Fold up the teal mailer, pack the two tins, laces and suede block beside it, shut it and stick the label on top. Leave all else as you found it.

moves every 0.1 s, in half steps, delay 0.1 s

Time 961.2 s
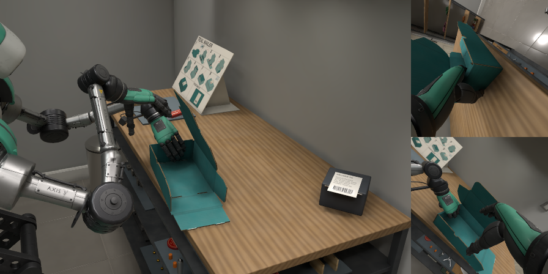C525 R457609523522596519574471560096t515492624i521604625m504607625r487607621l473602604e447626436 L473660564542589516470497595005t515454623i521435624m504434624r488434621l473434609e369638577

R554424526
R580452536498498504500r500499500 Lt500492497
R595476540494500509500m500499500r500498500
R584506535494500509500m500497500r500497500l499502499
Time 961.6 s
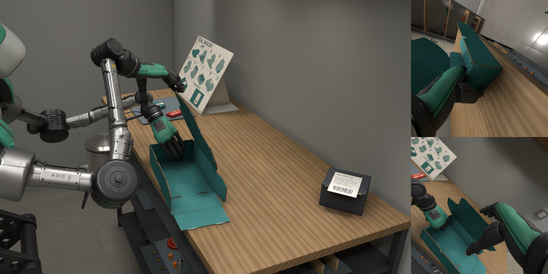C525 R469594529522596519573471561096t515492624i521604625m504607625r487607621l473602604e450615443 L473660564542589516470497595005t515454623i521435624m504434624r488434621l473434609e369638577

R561532526496500505500i500501500m500496500r500496500l499501500
R529556512i500499500m500496500l499500500
R503564501i500498501
R476554492500500500500
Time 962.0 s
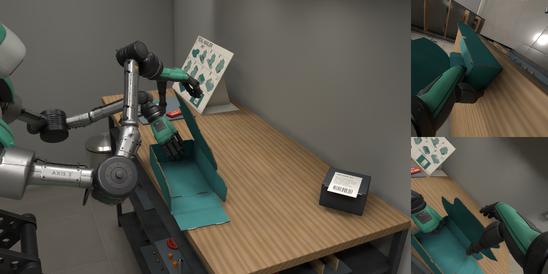C525 R478603533519597516574475562096t515492624i521603625m504602625r487603621l472602604e449617444 L473660564542589516470497595005t515454623i521435624m504434624r488434621l473434609e369638577

R458538487e495526479
R446526484
R440522483
R440524483
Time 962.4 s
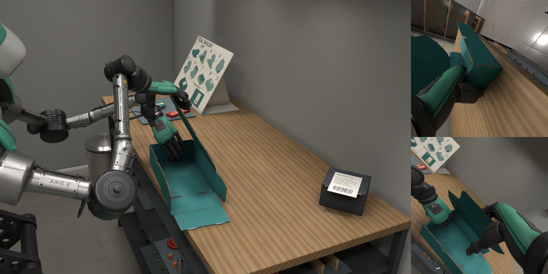C525 R469609530519597517574475562096t515492624i521603625m504602625r487602621l472602604e448621441 L473660564542589516470497595005t515454623i521435624m504434624r488434621l473434609e369639577

R443528483
R446534484
R451538485498500501500
R470526491i501498501
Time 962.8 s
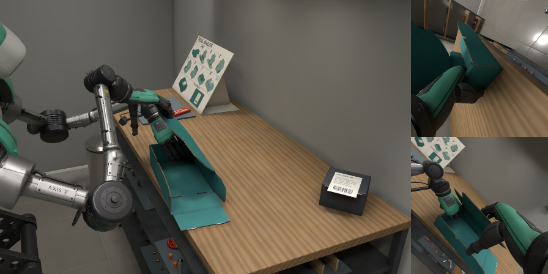C525 R457615526519597517574475562096t515492624i521604625m504602625r487602621l472602604e446626438 L473660564542589516470497595005t515454623i521435624m504434624r488434621l473434609e369639577

Ri501497501
Ri501496501
Ri501496501
hold
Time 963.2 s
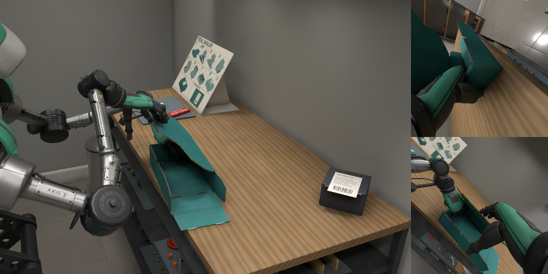C525 R455617525519597516575475562095t515492624i521601626m504602625r487602621l472602604e445628437 L473660564542589516470497595005t515454623i521435624m504434624r488434621l473434609e369639577

hold
Ri500502499 Lt500493497i501503500m500503499r500503499
Ri500503499 L501510502493500497500
Ri500504498 L501510502482498488500
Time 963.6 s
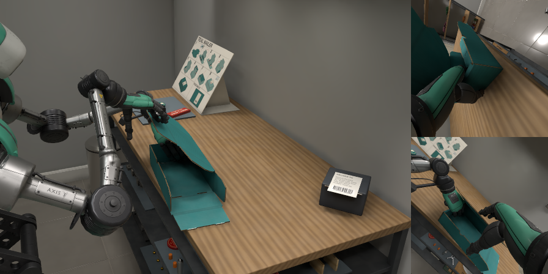C525 R455617525519597516574475562093t515492624i521598627m504602625r487602621l472602604e445628437 L473660564543589516470497595005t515455623i521435624m504434624r488435621l473434609e369639577

R500502500i500505498 L499508503475498481500
Ri500505498 L499506503473498477500
Ri500505497 L499506503471498479500t500491497i500501500m500502499
Ri500505497 L501506502470498477500r500503499
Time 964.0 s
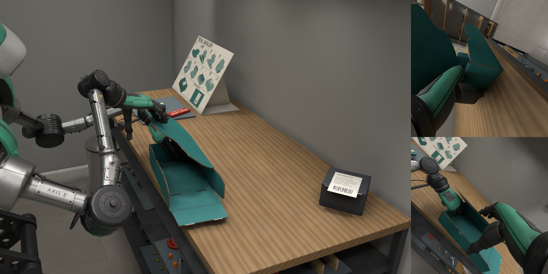C525 R455617525519597516574475562095t515492624i521601626m504602625r487602621l472602604e445628437 L473660564553585501470517594006t515456623i522436625m504435623r488434621l473432609e365643575

Ri500506497 L502506503470498474500
Ri500506497 L502506503470496474500t501489496i499504499m500501500r501503499
Ri500506497 L501508502477496480500l499502500
Ri500505497 L503510501487498487500m499500500r500503499
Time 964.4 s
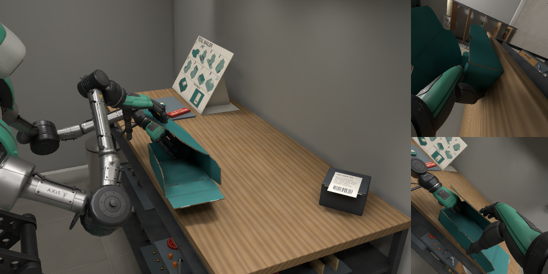C525 R455617525519597516574475562096t515492624i521604625m504603625r487602621l472602604e445628437 L473659564564575486473540588007t515458624i521438624m504435623r488433621l473430609e361647572

Ri500505497 Li500501499r500503499
Ri500505497
R503502501i500505497m500498501 L504510499r500503499
Ri500499500 L503510498506500494500i500501500m501500500
Ri500497501m500497501 L505512497518498498500
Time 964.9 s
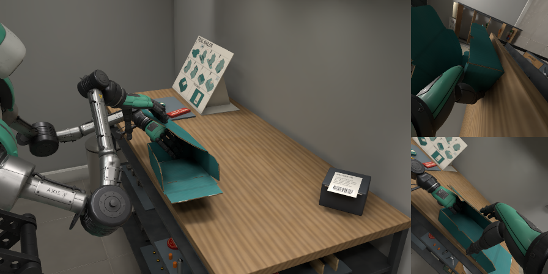C525 R455617525519597516574475562096t515492624i521606624m504604625r487602621l472602604e445628437 L473659563565574484473543586007t515458624i521438624m503434623r488433621l474429610e360649571

Ri500497501 L504514495526498499500
Ri500499500 L504516492529498500500m500501500
Rm500501500 L503516493524498500500l498503499
Li500503499
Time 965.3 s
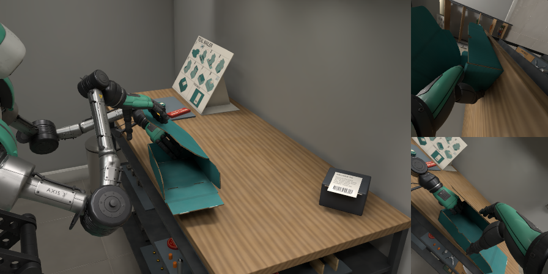C525 R455617525519597516574475562094t515492624i521601626m504601626r487602621l472602604e445628437 L473659563563577495472528592006t516457624i521437624m504434624r488432621l473429610e360647573

L502518499504500495500t500490496
Ri501504499 Ll499503500
Ri501504498
Ri501504498
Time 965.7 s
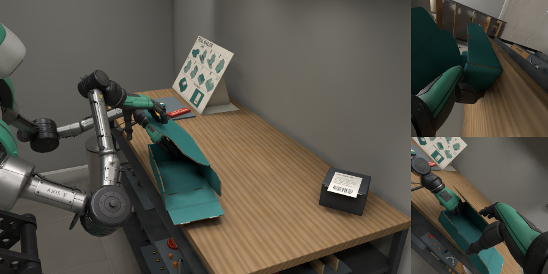C525 R455617525519597516575475562094t515492624i521600626m504602626r487602621l472602604e445628437 L474659563562579499472523593006t515457624i521437624m504434624r488432621l473429609e361646574

hold
Ri501503498
Ri501504498
Ri501505498 L502522499505502497500
Ri501506497 L502530499507504500500
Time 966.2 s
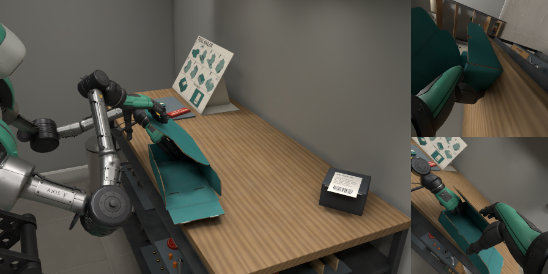C525 R455617525519597516574475562095t515492624i521601626m504602626r487602621l472602604e445628437 L473659563562579499472523593006t515457623i521437624m504434624r488432621l473430609e361646574

Ri500506497 L502536499506504498500t501487495r500501500l500502500
Ri500506497 L502542499l500502500
Ri500506497 L499550498
Ri501506497 L499556498t501487495l500502500
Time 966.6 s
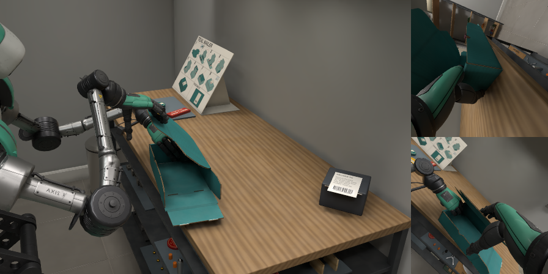C525 R455617525519597516574475562096t515492624i521605624m504602626r487602621l472602604e445628437 L474660563559581500472521594006t516456623i521437624m504434624r488432622l473430609e362645574

Ri501505497 L497562499
Ri501505497 L497566499l500502500
Ri500504497 L505506504500500500500i499504499l500501500
Ri500504497
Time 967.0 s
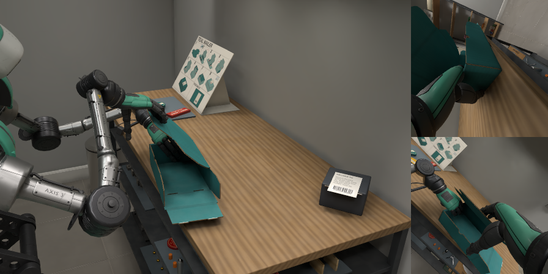C525 R454617525519597516574475562096t515492624i522607624m504603626r487602621l472602604e445628437 L474660563557582499471521593006t515455623i521436624m504433624r488431622l473429610e363645574

Ri500501499 L507506503501500490500
Ri500497501m500499499 Lt502488495l499501500
Ri500496501
Ri500497501
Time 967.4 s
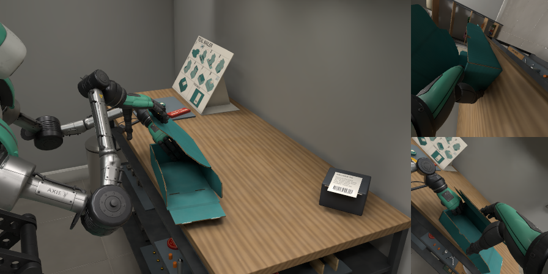C525 R455617525519597516574475562096t515492624i521604625m504602625r487602621l472602604e445628438 L474660564556583499471521593006t514455623i521436625m504433624r488431622l473429610e364644574

R517482508502502496500i500499500 L502512499504500495500t502485493i500507498m500503499r500503499
R536454514506506491500 L500518500511500495500
R529430512509506489500m500500501 L500522500516500494500
R506426501511504488500 L501528497517500493500
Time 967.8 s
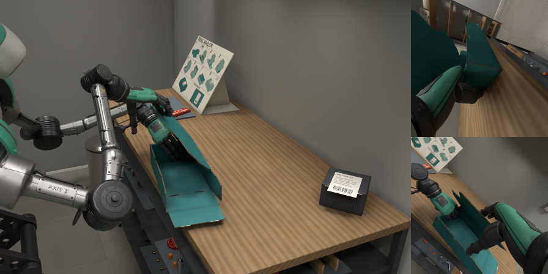C525 R459611527523596518575470559093t515492624i521598627m504602625r487602621l472602604e446626439 L474660564557582503471517594005t515454623i521436625m504433624r488431622l473428610e363644574

R468448485509502489500 L501530497514502493500t502485493
R437484475506502491500 Ll500502500
R443528476498502501500 L500532500
R467564484491502511500e489528483
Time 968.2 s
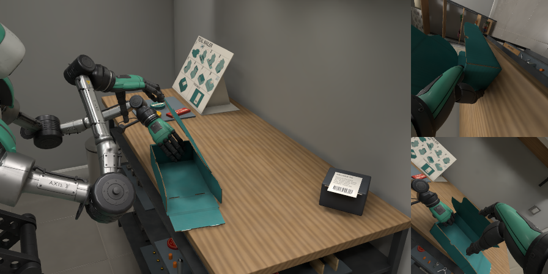C525 R451602524530592523573462556093t515492624i521597627m504602626r487602621l472602604e447623441 L474660563556582506472512595005t515454623i521436625m504433624r488431622l472429610e364643575

R508594497485504520500e486534476
R543612510480504528500e484536477
R577602513488502518500e487534463
R599574508502496499500
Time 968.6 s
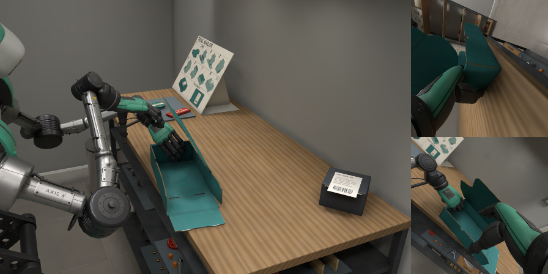C525 R456624523516598512579480558093t515492624i521597627m504602626r487602621l472602604e444631435 L474660563556583506472512595005t515454623i521436625m504433624r488431622l472429610e364643575

R607544505510494486500
R600522509512496482500
R592506518512498485500
R588496523510500486500
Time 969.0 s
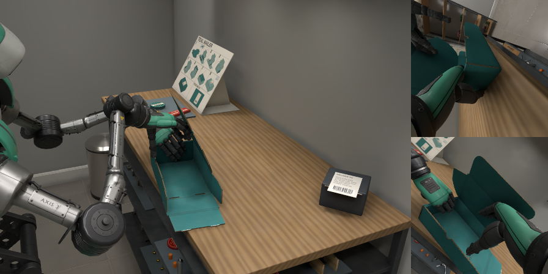C525 R474630525524595519575470558093t515492624i521597627m504602626r487602621l472602604e443633427 L474660563556583506472512595005t515455623i521436625m504433624r488431622l472429610e364643575

R585492522508500487500l501499501
R582492522509500489500e509486506
R571494520508500490500r500502500l500501500
R556496515506500491500
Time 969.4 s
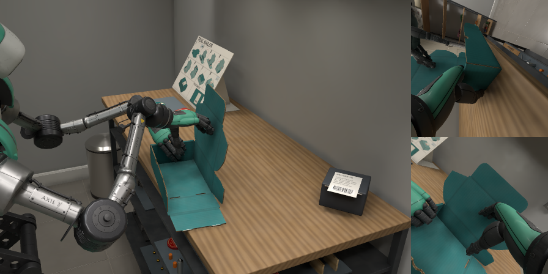C525 R492628530532592525572460556093t515492624i521597627m504602626r488600622l473600605e445630428 L474660564556583506472512595005t515455623i521436625m504433624r488432621l472429610e364643575

R518498502503500498500
R477500484499500503500r499503500
R434500463494500509500r499503500
R407500447491500511500
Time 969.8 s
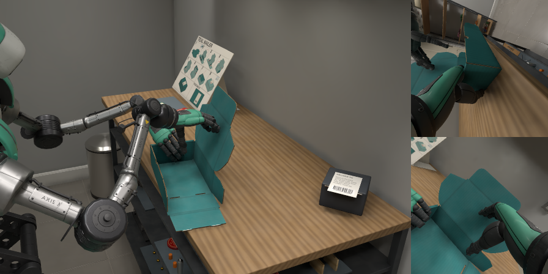C525 R491628528532591525572459556093t515492624i521597627m504602626r488603622l472602604e444631428 L474660563556583506472512595005t515455623i521436625m504433624r488432621l472429610e364643575

R423502458492500510500r500500499
R463504481r500498500e500498486
hold
R501502502
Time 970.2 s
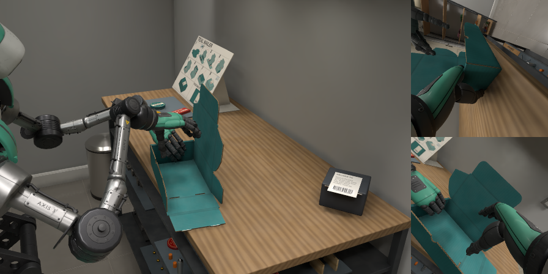C525 R479628521528594522574465557093t515492624i521597627m504602626r487603621l472602604e443633422 L474660563556583506472512595005t515455623i521436625m504433624r488432621l472429610e364643575

R500502500497500502500 Lt502486494i499506498
R500506464488484511500 L500522500t501494498i500503500m500501500r500501500
R497514413476462521500 L500510500t500501500i500499500m500499500r500499500l500499500
R497518377469448526500 L499504498t500501500
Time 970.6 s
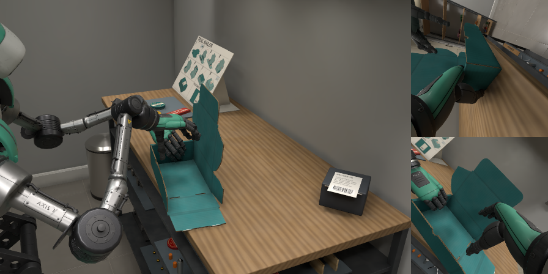C525 R478629516522596518571472565093t515492624i521597627m504602626r487603622l472602604e444631420 L474660564556583506472512595006t516455623i521435625m504433624r488431622l472429610e364643575

R498516369469446526500 L499500498t500502500i500498500m500498500r500498500l500498500
R514522375477450520500 L497496495505500511500t500502500i500498500m500497500r500497500l500497500
R536530382487454513500 L493494490507498539500t500503500i500496500m500496500r500496500l500495500
R558544389499462506500 L494490487506498556500t499517500i500490500m500490500r500491500l500491500
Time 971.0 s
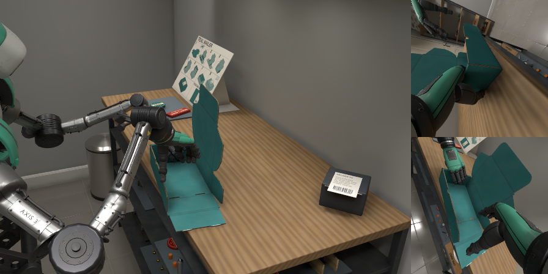C525 R479633489503600504545495589093t515492624i521597627m504602626r487603622l472602604e441626399 L473659563551586508472508596011t516458623i521433625m504430624r488429622l473427610e364643575

R573556398507472500500 L493490486505498562500t499524501i500485501m500485501r500487500l500489500
R578572409511484495500 L492494488505500554500t500527501i500482501m500482501r500483500l500488499
R576582420513494494500 L493504493505500540500t500524500i500481500m500482500r500482500l500487498
R554566444509500496500 L495516496502500525500t500521500i500482500m500482500r500484500l500487496
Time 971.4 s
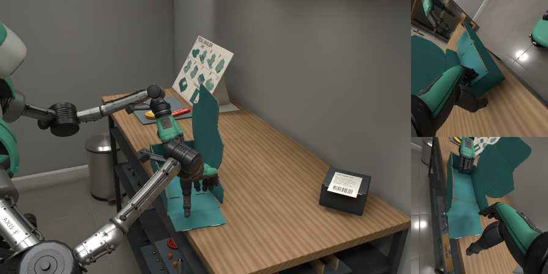C525 R496647468503599511529488595093t515492624i521597627m504602626r487603622l472602604e431626384 L470659561511599513471490595061t515487624i522412626m504410625r488410622l473411609e381630574

R525532476 L499526498t500520500i500483498m500484500r500487500l500487495
L499530498t500515500i500482497r500491500l499489495
Lt500508500i501480495r500494500l499494497
Li502479494m500500499r500498500l500499499
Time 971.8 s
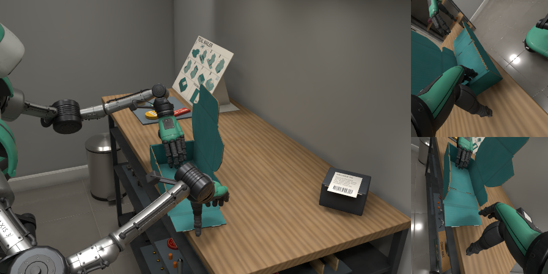C525 R498651465504599513529486595093t515492624i521597627m504602626r487603622l472602604e430626384 L470659561507599512471491595093t515507624i519403627m504395625r488396622l472398604e383629573

Li501490496m501500501r500501500l500501501
Li500499500r500503500l500502501
R501500502 Li500504502m500497502r500503500
Li500507503m500496502
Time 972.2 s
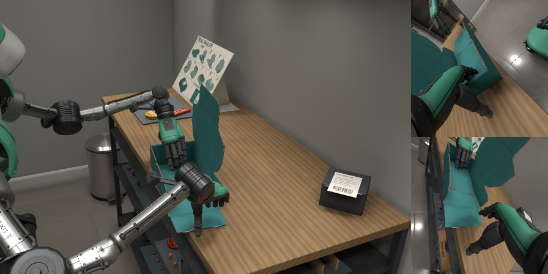C525 R499651464504599513529486595093t515492624i521597627m504602626r487603622l472602604e430627384 L470660560508599511471492596096t515508624i521389622m504398624r488397622l472399604e383629573

R504502502 Li500506502m500496502
Lm500495502
Li500503501m500495502
R502502503 Lm500494502
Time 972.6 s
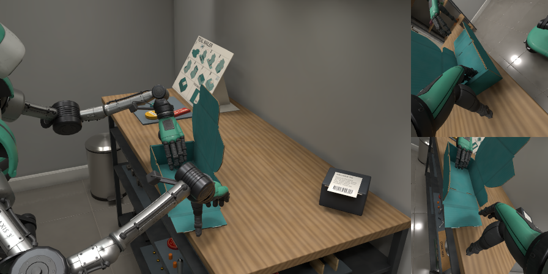C525 R499651465504599513529486595093t515492624i521597627m504602626r487603622l472602604e430627384 L470660560508599511471492595096t515507624i521396625m504398625r488398622l472399604e383629573

hold
Rt501500500 Lm499493502
Rt523514502i501510497m500506499r500501500
Rt551543493i503528487m500518497r499511497l498502499 L500526500i500499500m499493501
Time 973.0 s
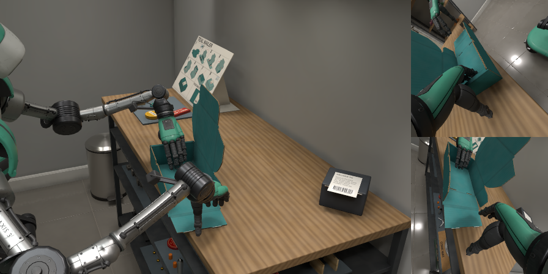C525 R499651465504599513529486595093t516492624i521598627m504602626r487603622l472602604e430627384 L470660560508599510471492596095t515507624i521397625m504397626r488398622l472399604e383629573

Rt558571474i505542474m500533490r498526489l495508495 Li500501500
Rt531586456i505535474m500541481r496533483l491514489 Lm500492500
Rt493574456i503523480m501527485r497525484l490518483 Li500501500
Rt477545473i501507492m501514490r498513489l493513487
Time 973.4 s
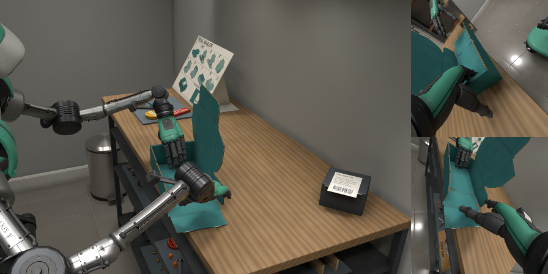C525 R499651465504599513529486595044t576584585i526640602m504646610r484636606l464615593e430627384 L470660561508599510471493596093t515507624i521402627m504397626r488398622l472399604e383629573

Ri501504495m500508492r499509491 Lm500491499
Rt491506497i500503496m500506494r499505495l499502497 Li500495498
R513512501i500503496 Li500495498
R536544503504502499500i500503496r500501499 Li500494497m499490499
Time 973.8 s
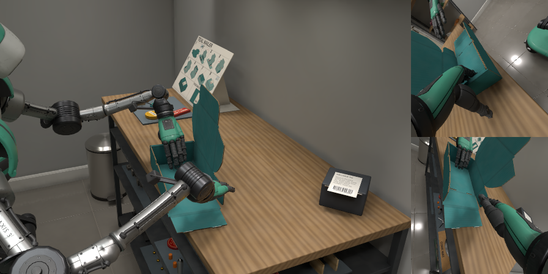C525 R499651465504599513529486595029t556603575i526641600m504653602r483644598l460622586e430627384 L470660561508599510471492595093t515507624i521402627m504397625r488398622l472399604e383629573

R557572510508502497500r500501499 Li500494497
R559580520508502497500 Li501493496
R552570537508502497500 Li501492496
R534554561 Li501492495m500490500
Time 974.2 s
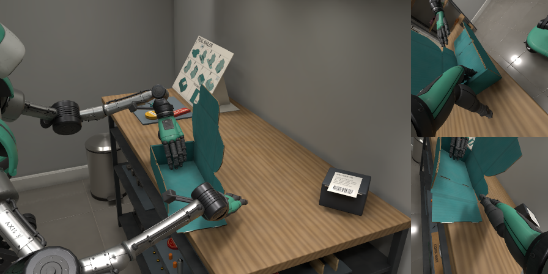C525 R509664468505598518530481593029t555604575i526641600m504653602r483644598l460623585e432632391 L470660561508599510471492595095t515507624i521398625m504396625r488398622l472399604e383630573

R509538571 Li500498499
R472518545501502497500 Li500504503
R447506511
R439500495 Li500505502m499490500
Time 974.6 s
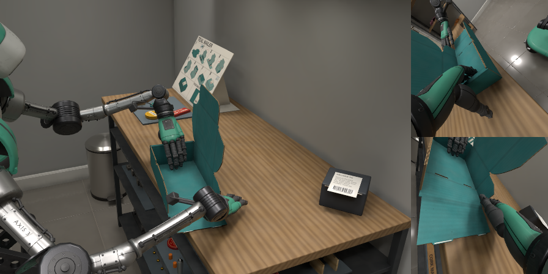C525 R507671478507598519531480593029t555604575i526641600m504653602r483644598l460623585e434636399 L470660561508599510471493596096t515507624i521395624m505396625r488398622l472399604e383629573

R441500501
R445500515i502503495 Li500502500
R447500529i502503495 Lm499489500
R446502539i503503494
